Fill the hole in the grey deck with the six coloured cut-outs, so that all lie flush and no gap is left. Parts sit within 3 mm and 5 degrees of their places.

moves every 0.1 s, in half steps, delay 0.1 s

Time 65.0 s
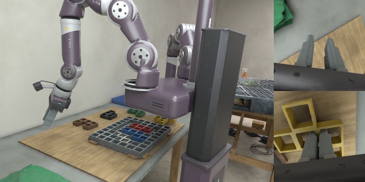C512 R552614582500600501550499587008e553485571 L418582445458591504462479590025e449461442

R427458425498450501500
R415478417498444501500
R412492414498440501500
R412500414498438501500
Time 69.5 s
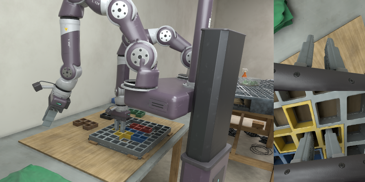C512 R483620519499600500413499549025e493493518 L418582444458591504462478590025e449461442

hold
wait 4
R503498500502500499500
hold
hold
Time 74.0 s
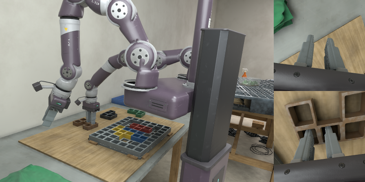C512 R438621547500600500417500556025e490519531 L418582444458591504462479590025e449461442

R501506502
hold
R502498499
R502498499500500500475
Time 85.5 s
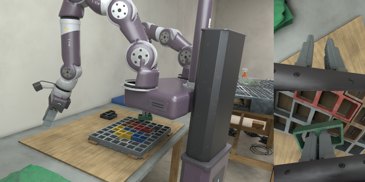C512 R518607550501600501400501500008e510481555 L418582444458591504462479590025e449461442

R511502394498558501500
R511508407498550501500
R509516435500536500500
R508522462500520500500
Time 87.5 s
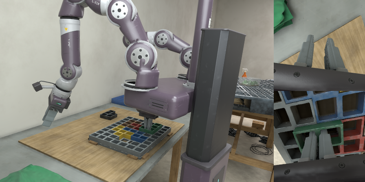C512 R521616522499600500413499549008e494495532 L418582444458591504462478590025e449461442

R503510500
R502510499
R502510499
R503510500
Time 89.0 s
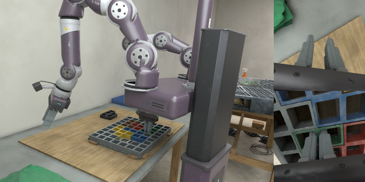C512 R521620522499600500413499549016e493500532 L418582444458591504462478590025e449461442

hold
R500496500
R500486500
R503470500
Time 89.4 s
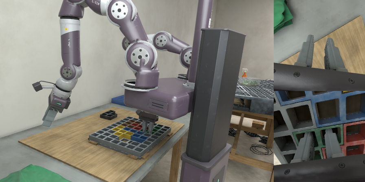C512 R521619522499600500413499549025e493499532 L418582444458591504462479590025e449461442

R501448502501498502500
R498438507501494502500
R484452521500486500500
R468474540502472499500
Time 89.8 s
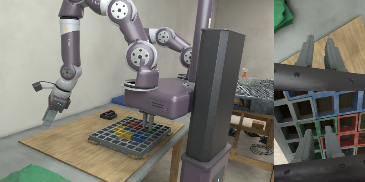C512 R519608524498600501411498545025e497486533 L418582444458591504462478590025e449461442

R447492565502454499500
R430498585500440500500
R422500594499434498500
R419500596502432499500
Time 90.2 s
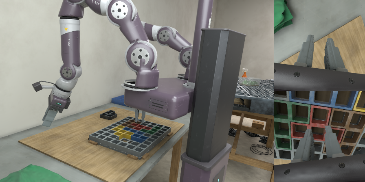C512 R507607538499600500401499512025e501481540 L418582444458591504462478590025e449461442

R419498596500432500500
R418498595500430500500
R419500596500430500500
R419500599500430500500
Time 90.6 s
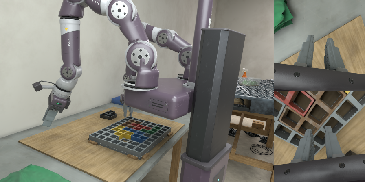C512 R489607559500600500407500463025e504481548 L418582444458591504462478590025e449461442

R419500599500430500500
R421504595501432502500
R427518587501438502500
R438528573501448502500
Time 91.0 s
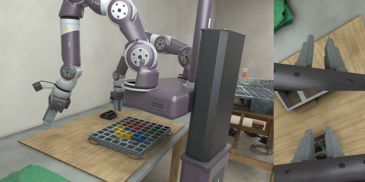C512 R470609581500600500441500419025e504495556 L418582444458591504462478590025e449461441

R459534547501464502500
R478532526501480502500
R492520509501492502500
R500508500
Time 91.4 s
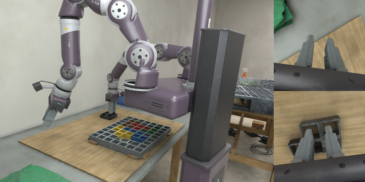C512 R464615589501600500456500410025e503508558 L418582444458591504462479590025e449461441

R502502499
hold
R502500499
hold
hold
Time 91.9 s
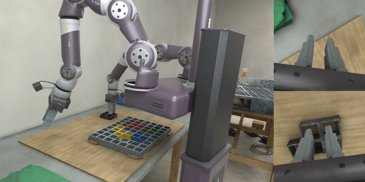C512 R464615588500600500456500410025e503509558 L418582444458591504462479590025e449461441

R500504497
R499508496
R500514497
R502520499
R502524499
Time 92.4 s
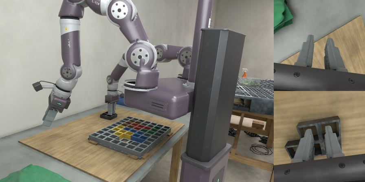C512 R463618588500600500456500410025e503512557 L418582444458591504462479590025e449461441

R502522499
R503514500
R503506500
hold
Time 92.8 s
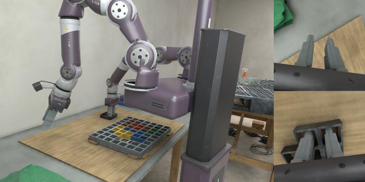C512 R463622588500600500456500410025e503516557 L418582444458591504462479590025e449461441

hold
R502498499500500500475
hold
hold
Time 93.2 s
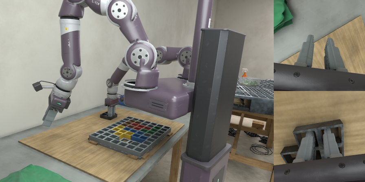C512 R463622588500600500456500410008e503516557 L418582444458591504462479590025e449461441

hold
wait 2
R504488499
R505472493500502500500
R509446477500510500500
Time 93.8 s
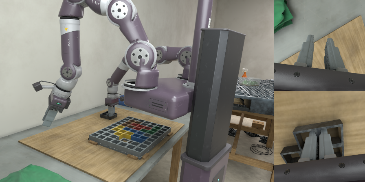C512 R464621588500600500456500410008e503515557 L418582444458591504462479590025e449461441

R516428453500522500500
R524436423500538500500
R532458395500550500500
R536480381499556498500
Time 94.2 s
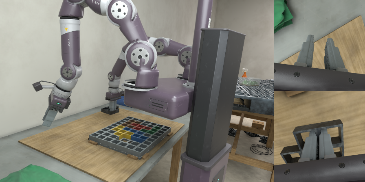C512 R467609576499600501439500421008e502497554 L418582444458591504462479590025e449461441

R537492375499558498500
R538498374499560498500
R538498374499560498500
R539498376500562500500
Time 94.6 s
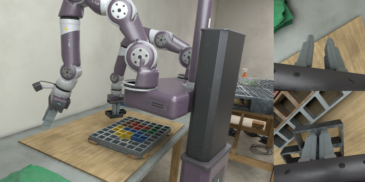C512 R474607550500600501412500453008e498485541 L418582444458591504462479590025e449461442

R539498376500562500500
R541498374500560500500
R539498376500560500500
R538500377500560500500
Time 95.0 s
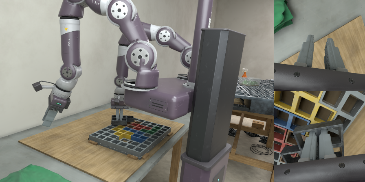C512 R482607520500600500400500501008e494481519 L418582444458591504462479590025e449461442

R537500383500558500500
R534502391502554499500
R526506400500550500500
R518514425498536501500
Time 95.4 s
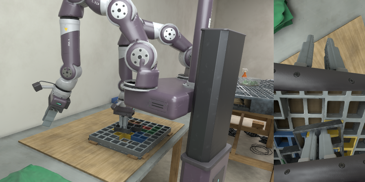C512 R489608499500600501407500536008e494481502 L418582444458591504462479590025e449461442

R512520456497522500500
R505516481497510500500
R500508494
hold
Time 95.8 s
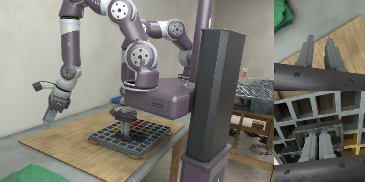C512 R491612491500600500412500548008e500485493 L418582444458591504462479590025e449461442

hold
hold
hold
hold
R503500497500502503500
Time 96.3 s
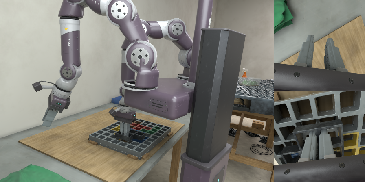C512 R491612491500600500413500548008e500485493 L418582444458591504462478590025e449461442

R504504492498502504500
R505504493
R503504497
R503504500
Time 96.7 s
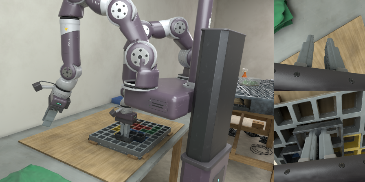C512 R491613490499600499413499549008e503487493 L418582444458591504462478590025e449461442

R503506500
R501506502
R503508500
R503510500
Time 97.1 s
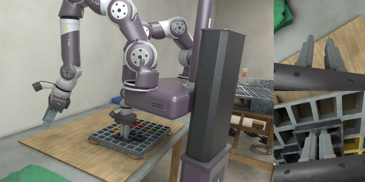C512 R491614490499600499413499549008e503488493 L418582444458591504462479590025e449461442

R503510500
R503510500
R503510500
R503510500
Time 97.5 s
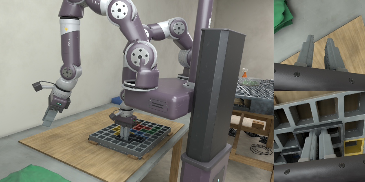C512 R491617490499600499413499549008e503491493 L418582444458591504462478590025e449461442

R503510500
R503510500
R503510500
hold
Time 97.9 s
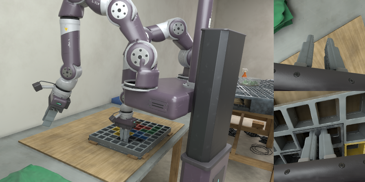C512 R491620490499600499413499549008e503493493 L418582444458591504462478590025e449461442

R503498500
R503498500
hold
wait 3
R503498500500500500517
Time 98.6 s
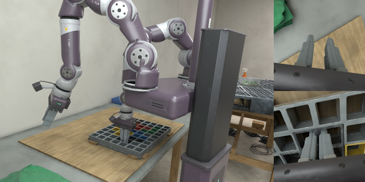C512 R491620490499600499413499549008e503493493 L418582444458591504462478590025e449461442

hold
hold
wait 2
R501492502
R503480500
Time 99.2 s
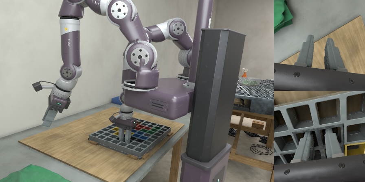C512 R491620490499600499413500549025e503493493 L418582444458591504462478590025e449461442

R503454500501500502500
R501428502501500502515
R496412514499500508500
R490408532497500515520
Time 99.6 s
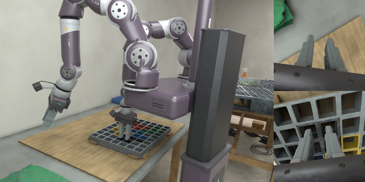C512 R491608490497600499413498549040e505479494 L418582444458591504462478590025e449461442

R481408558498500525500
R473410583501500536520
R469424591506500542500e584452560
R472444588508500540515
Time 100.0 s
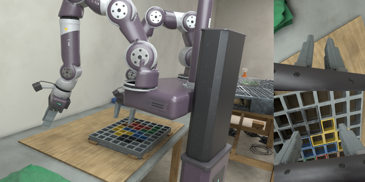C512 R486591501480598498415483549079e520468504 L418582444458591504462478590025e449461442

R477466569507502530500
R483484543507502518500
R494494521505502509500
hold
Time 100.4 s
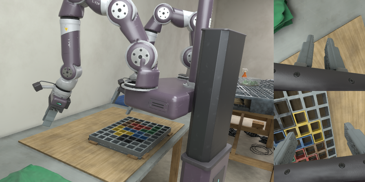C512 R481582515459591503421462548094e528464511 L418582444458591504462478590025e449461442

R503498503501500502500
hold
hold
hold
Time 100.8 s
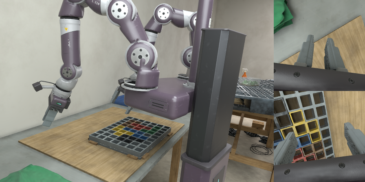C512 R481582516458590504422461548094e528464511 L418582444458591504462478590025e449461442

hold
hold
hold
hold
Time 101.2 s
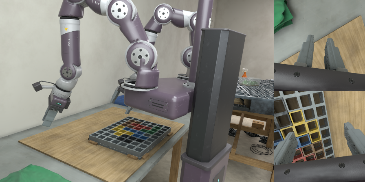C512 R481582516458590504422461548094e528464511 L418582444458591504462478590025e449461442

hold
hold
hold
hold
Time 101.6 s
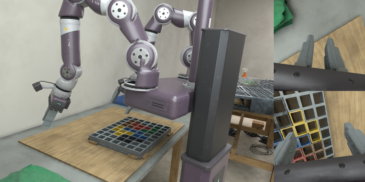C512 R481582516458590504422461548094e528464511 L418582444458591504462478590025e449461442

done
